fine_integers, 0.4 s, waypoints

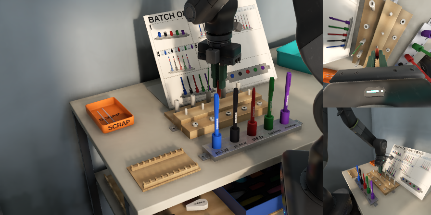R 334 -339 103, 0 0 -100, -90 43 0, 10. Camera 257 629 550, 22 -85 -47, -97 -21 -7
33439,-33883,10271,16828,-26505,12,986

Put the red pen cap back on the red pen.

30842,-30686,17263,22490,-21900,-67,16
